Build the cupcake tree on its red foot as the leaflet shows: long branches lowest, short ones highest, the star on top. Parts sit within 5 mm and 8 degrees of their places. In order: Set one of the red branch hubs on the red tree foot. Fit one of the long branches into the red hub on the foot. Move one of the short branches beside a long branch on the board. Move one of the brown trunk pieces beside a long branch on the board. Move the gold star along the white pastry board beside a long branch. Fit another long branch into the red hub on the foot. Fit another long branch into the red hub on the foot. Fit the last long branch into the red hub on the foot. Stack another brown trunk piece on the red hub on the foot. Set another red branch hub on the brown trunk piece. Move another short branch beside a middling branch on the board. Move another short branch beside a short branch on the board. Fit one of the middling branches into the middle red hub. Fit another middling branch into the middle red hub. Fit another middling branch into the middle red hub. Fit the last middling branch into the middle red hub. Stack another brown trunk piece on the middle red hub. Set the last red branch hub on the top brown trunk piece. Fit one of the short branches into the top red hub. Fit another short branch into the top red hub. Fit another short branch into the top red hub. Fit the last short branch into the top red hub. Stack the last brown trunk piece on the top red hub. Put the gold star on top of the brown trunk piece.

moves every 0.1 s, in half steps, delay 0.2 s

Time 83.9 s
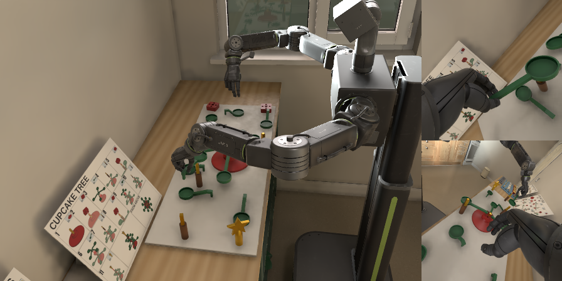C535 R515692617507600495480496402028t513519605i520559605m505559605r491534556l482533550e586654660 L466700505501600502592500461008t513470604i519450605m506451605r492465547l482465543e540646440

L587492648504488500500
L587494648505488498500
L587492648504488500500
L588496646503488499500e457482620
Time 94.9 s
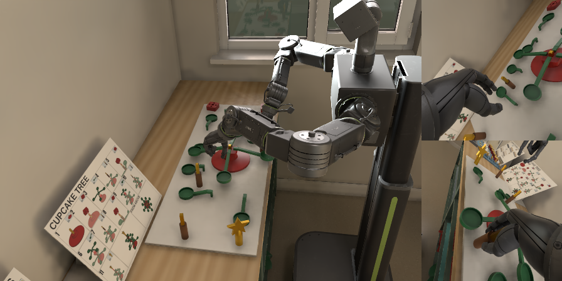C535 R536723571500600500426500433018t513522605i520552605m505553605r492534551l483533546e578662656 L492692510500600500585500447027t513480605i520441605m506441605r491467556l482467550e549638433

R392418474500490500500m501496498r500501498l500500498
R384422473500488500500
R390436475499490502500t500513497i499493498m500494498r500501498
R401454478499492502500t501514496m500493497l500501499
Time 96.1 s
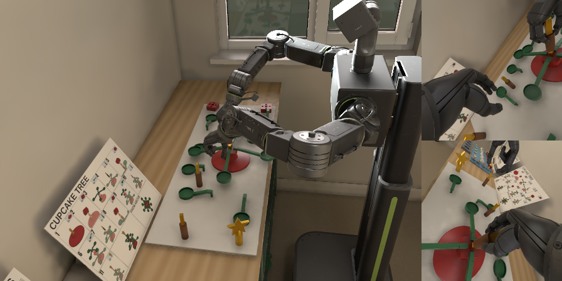C535 R503706564500600500433500426017t513522604i521552605m505553605r491536547l482535543e562651641 L492692510500600500585500447027t513480605i520441605m506441605r491467556l482467550e549638433

hold
R504504501502500501500
R502510501504498500500
R503516499
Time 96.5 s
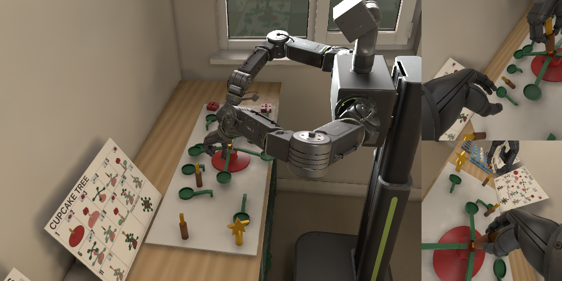C535 R503706564500600500433500426018t513522604i520552605m505553605r491536547l482535543e562652641 L492692510500600500585500447027t513480605i520441605m506441605r491467556l482467550e549638433

R503518499e494504493
R502518501e497500497
R504516501e497504497
R504512501
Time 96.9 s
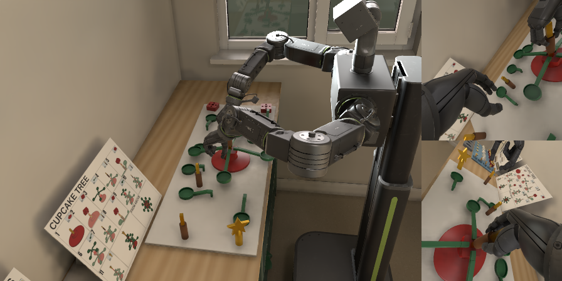C535 R503709564500600502434502425018t513522604i520552605m505553605r491536547l482535543e561652640 L492692510500600500585500447027t513480605i520441605m506441605r491467556l482467550e549638433

R504508501
hold
hold
hold
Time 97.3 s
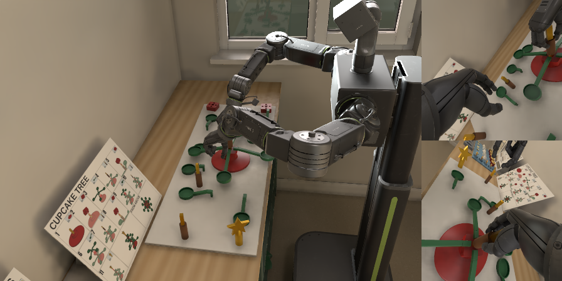C535 R503711564500600502434502425018t513522604i520552605m505553605r491536547l482535543e561653640 L492692510500600500585500447027t513480605i520441605m506441605r491467556l482467550e549638433

R502506501500498500500
R502514501501496498500
R503518499503494499500
R503518499
R503512499502496501500
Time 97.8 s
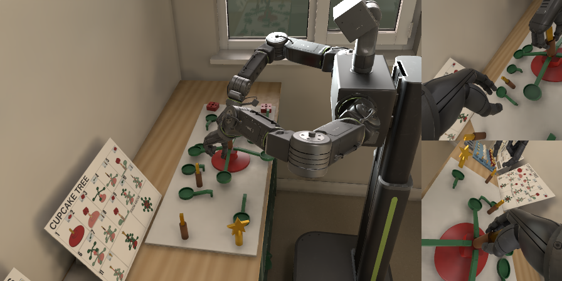C535 R503713564501600502435502424018t513522604i520552605m505553605r491536547l482535543e560654640 L492692510500600500585500447027t513480605i520441605m506441605r491467556l482467550e549638433

R502508501500498500500
hold
hold
hold
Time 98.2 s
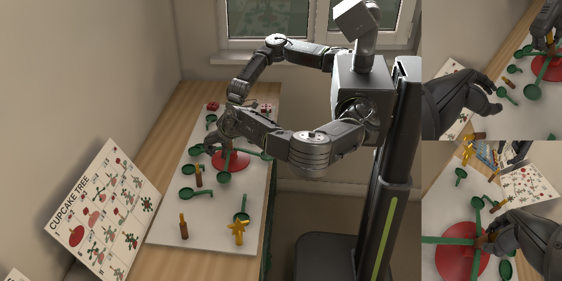C535 R503715564501600503436503423018t513522604i520552605m505553605r491536547l482535543e560655639 L492692510500600500585500447027t513480605i520441605m506441605r491467556l482467550e549638433

Rt500508498i500496499m500497499
R504498501t500503500i500499500m500499500
Rt500499500i500501500m500501500
Rt500499500i499501500m500501500
Rt500498500i500502500m500502500
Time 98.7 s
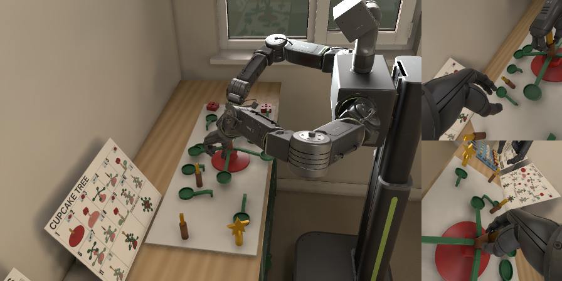C535 R503715564501600503436503423019t512521605i520552605m505553605r491536547l482535543e560655639 L492692510500600500585500447027t513480605i520441605m506441605r491467556l482467550e549638433

R502498501t500498500i500503500m500502500
Rt500495500i500508500m500507500r500499501l500500501
R502492501t500490500i500513500m500512500l500500502
R502476501t500486500i500516500m500516500r500498505l501498504
R503454499t500483500i500518500m500518500r500499504l501497504
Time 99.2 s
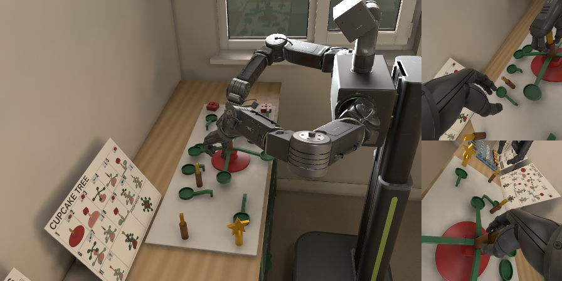C535 R503715564501600503436503423025t512519605i520556605m505556605r491536547l481535543e560655640 L492692510500600500585500447027t513480605i520441605m506441605r491467556l482467550e549638433

R503432499t500482500i500517500m500518500l501498504
R502420501t500488500i500513500m500513500r500500502l500500503
R500432511500502500500e509466505
R498454529500504500500r500500502
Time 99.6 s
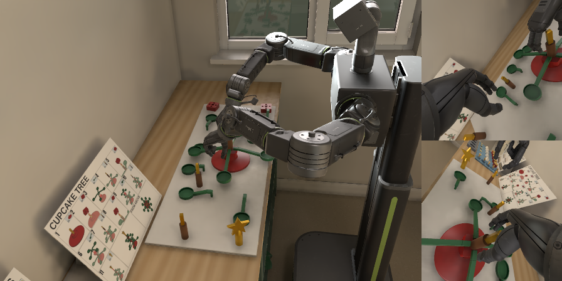C535 R503709563501600503436503423064t512501605i520577606m505577606r491534552l482532547e560652640 L492692510500600500585500447027t513480605i520441605m506441605r491467556l482467550e549638433

R491484563500512500500l501500501
R487506596500522500500r500500502
R482524626500532500500
R482532645498542499500e558514556
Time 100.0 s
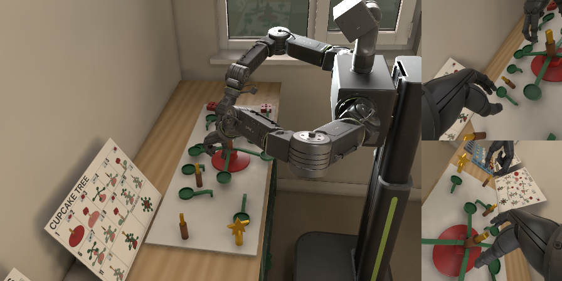C535 R502700567501600503434503425077t512495605i520584606m505584606r491534554l482533549e563648642 L492692510500600500585500447027t513480605i520441605m506441605r491467556l482467550e549638433

R479534652499548502500r500500501
R480534655499554502500
R479532652499558502500
R479532652500560500500
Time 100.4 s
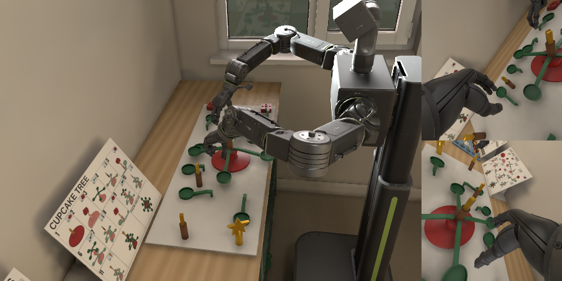C535 R498705593501600502417502444077t512495605i520584606m505584606r491534555l482533550e575651654 L492692510500600500585500447027t513480605i520441605m506441605r491467556l482467550e549638433

R478534650500560500500e538514525
R478534650502562501500e528508517
R480532650501562503500
R480532650501562503500
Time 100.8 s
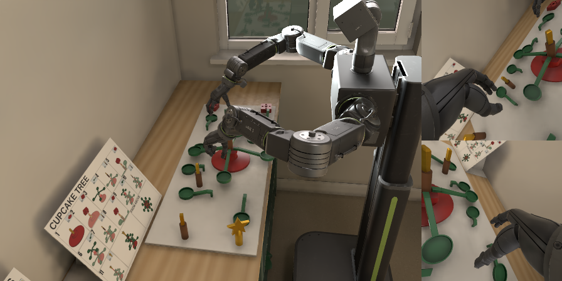C535 R494710615502600500405502470077t512495605i520584606m505584606r491534555l482533550e581653658 L492692510500600500585500447027t513480605i520441605m506441605r491467556l482467550e549638433

R480532650501560503500
R479534652501558503500
R478536650501554503500e488518493
R478540643504548501500e478518485
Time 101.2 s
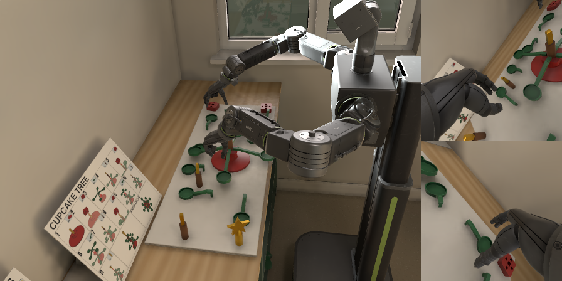C535 R491716640501600499400501505077t512495605i520584606m505584606r491534555l482533550e584656660 L492692510500600500585500447027t513480605i520441605m506441605r491467556l482467550e549638433

R481542625504540501500
R485544603504530501500
R490544571502522501500
R495540543502514501500
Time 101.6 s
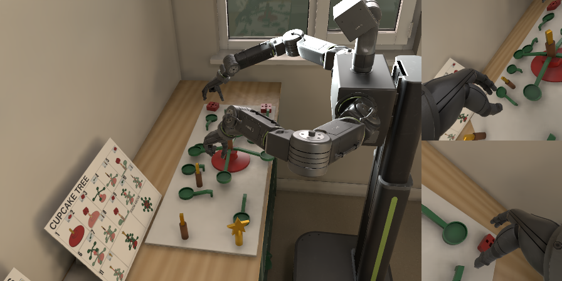C535 R487723664501600499406501533077t512495605i520584606m505584606r491534555l482533550e582659658 L492692510500600500585500447027t513480605i520441605m506441605r491467556l482467550e549638433

R499526521
hold
R500502500501502503500
R501500498
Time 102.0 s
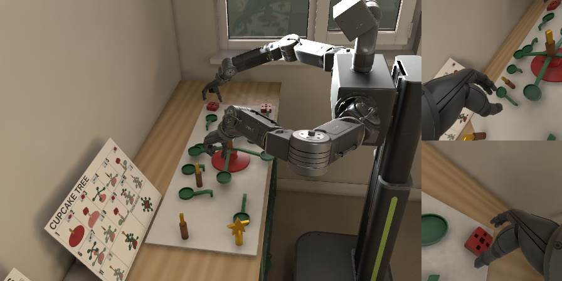C535 R486730674501600500409501542077t512495605i520584606m505584606r491534555l482533550e578663656 L492692510500600500585500447027t513480605i520441605m506441605r491467556l482467550e549638433

hold
hold
R501508498t500504500i500496500m500496500
R501520496
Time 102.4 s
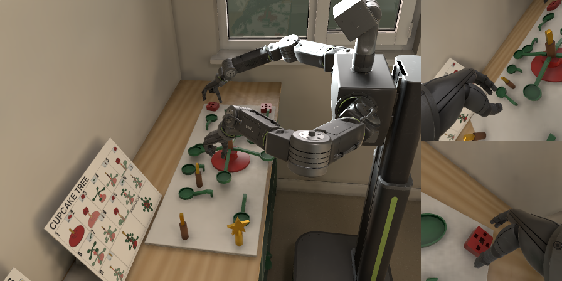C535 R485730674500600500410500543077t512495605i520584606m505584606r491534555l482533550e578664656 L492692510500600500585500447027t513480605i520441605m506441605r491467556l482467550e549638433

R501532496m500496500
R501538496t500503500i500497500m501496500
R501536498t500503500i500497500m501496500
R503528499t500503500m500496500
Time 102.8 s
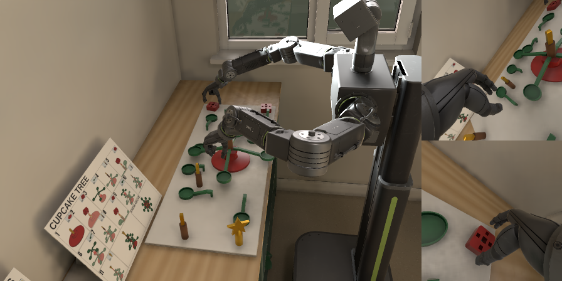C535 R485734674500600500410500543069t512499605i520580606m505580606r491534555l482533550e577666655 L492692510500600500585500447027t513480605i520441605m506441605r491467556l482467550e549638433

Rt500503500i500497500m500495500
R503506499t500503500i500497500m500495500
Rm500495500
Rt500503500i500497500m500495500
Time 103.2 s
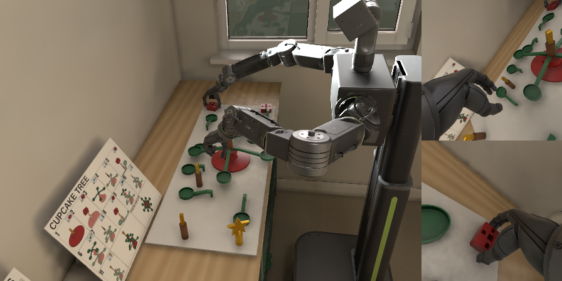C535 R485738674500600500410500543062t512502605i520577606m505575606r491534555l482533550e576668654 L492692510500600500585500447027t513480605i520441605m506441605r491467556l482467550e549638433

Ri500497500m500495500
Rt500503500m500495500
Ri500497500m500494500
Rt500503500i500497500m500500499
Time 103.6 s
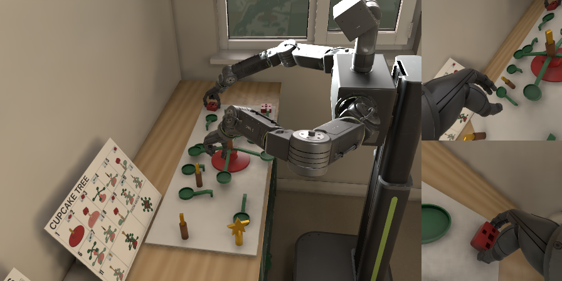C535 R485739674500600500410500543054t512505605i520573606m505569606r491534555l482533550e576668654 L492692510500600500585500447027t513480605i520441605m506441605r491467556l482467550e549638433

Rt500498500
Ri500497500
Ri500496500
Rt500498500
R503496497i500495500
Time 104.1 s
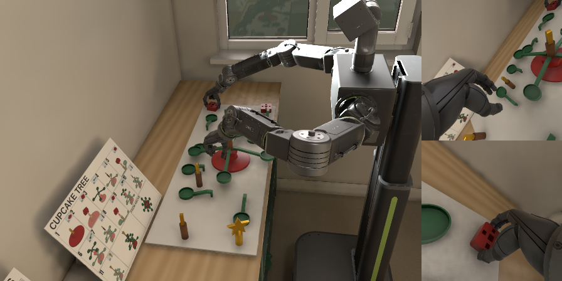C535 R485738674500600500410500543052t512504605i520569606m505568605r491534555l482533550e576668654 L492692510500600500585500447027t513480605i520441605m506441605r491467556l482467550e549638433

Rt500498500i500494500
hold
Rt500501500i500498499
Rt501509500i500498499m500497500r500500499l500500499
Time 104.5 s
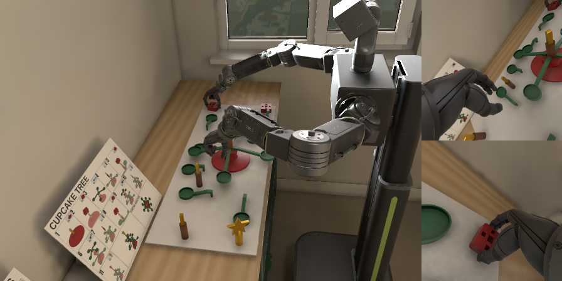C535 R485738674500600500410500543052t512502605i520564606m505568605r491534555l482533550e576668654 L492692510500600500585500447027t513480605i520441605m506441605r491467556l482467550e549638433

Rt501516500i499495499m500494500r500500497l500500498
Rt501516500i499493499m500493499
Rt501515499i499490498m500493499l501500498
Ri499489498r500500498l501500498
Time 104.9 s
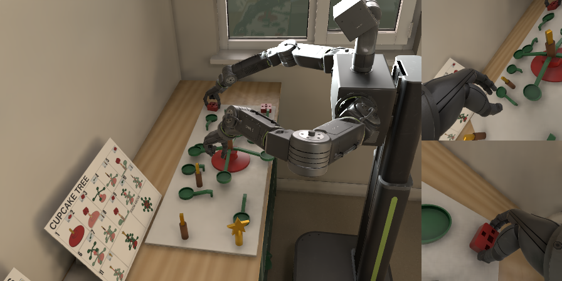C535 R485738674500600500410500543047t512506605i520565605m505566605r491534554l482533549e576668654 L492692510500600500585500447027t513480605i520441605m506441605r491467556l482467550e549638433

Rr500500498
Rr500500498l500500498
Rr500500498l500500498
hold
Rr500501498l500501498
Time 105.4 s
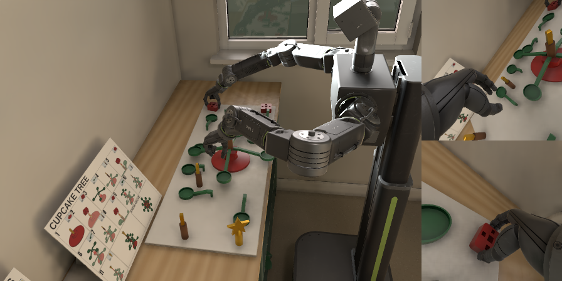C535 R485738674500600500410500543047t512505605i520564605m506565605r492534550l482533545e576668654 L492692510500600500585500447027t513480605i520441605m506441605r491467556l482467550e549638433

hold
R503494499
R503478499r500501498l500501499
R504460495502498501500
R507442475502494501500e516462515
R511434449500488500500
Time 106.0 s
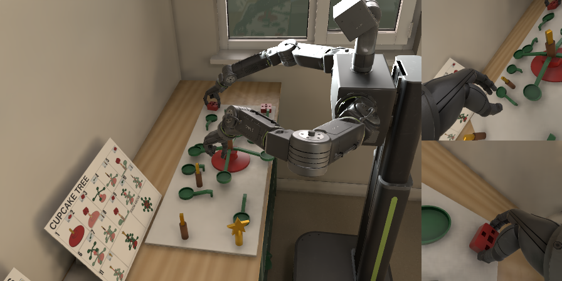C535 R485737674500600500410500543047t512505605i520564605m506565605r492535548l482534544e577667654 L492692510500600500585500447027t513480605i520441605m506441605r491467556l482467550e549638433

R515430414500480500500
R520432386498474499500
R525434366498468499500
R526438358498464499500
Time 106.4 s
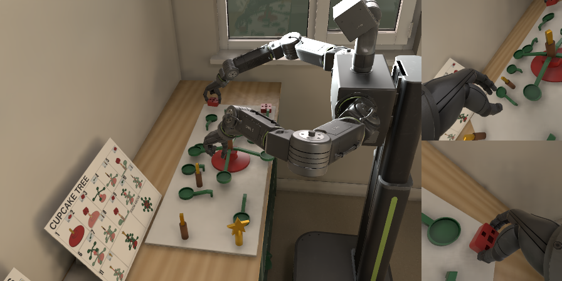C535 R486726665499600501407499536047t512505605i520564605m506564605r492535547l482535543e580661657 L492692510500600500585500447027t513480605i520441605m506441605r491467556l482467550e549638432

R527442354498460499500e507470503
R527444354498458499500
R527446354499456497500
R527446354499454497500
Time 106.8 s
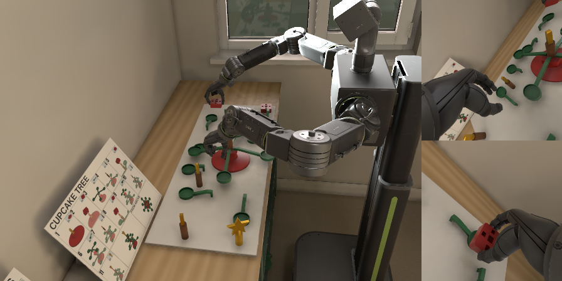C535 R490716642499600501401499516047t512505605i520564605m506564605r492535547l482535543e584656660 L492692510500600500585500447027t513480605i520441605m506441605r491467556l482467550e549638433

R525446355498454499500
R525446355498454499500e469474480
R525446354498454499500e461470473
R527444354500456500500e455466466
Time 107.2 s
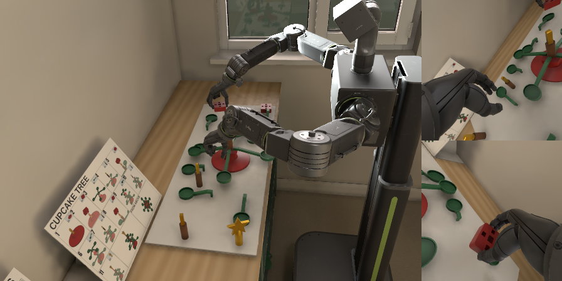C535 R494708618499600500400499491047t512505605i520564605m506564605r492535547l482535543e582652659 L492692510500600500585500447027t513480605i520441605m506441605r491467556l482467550e549638433

R527446354501458498500
R527444354499458497500
R527448356498462499500
R526454364498466499500
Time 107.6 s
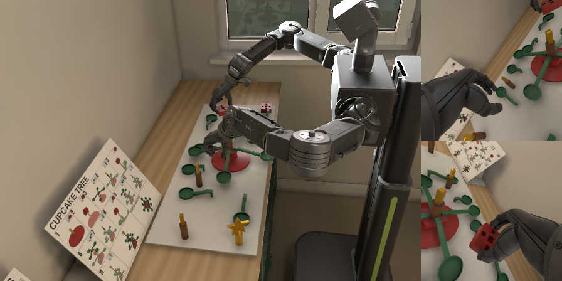C535 R498699594499600501406500467047t512505605i520564605m506564605r492535547l482535543e576647654 L492692510500600500585500447027t513480605i520441605m506441605r491467556l482467550e549638433

R522468378498474499500e450478447
R520482396498480499500e455482449
R516500425498486499500
R511512453
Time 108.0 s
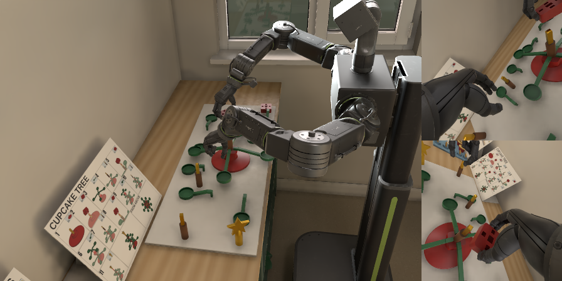C535 R501692572500600501413500450047t512505605i520564605m506564605r492535547l482535543e567643646 L492692510500600500585500447027t513480605i520441605m506441605r491467556l482467550e549638433

R507514477
R505508491499498502500
hold
hold
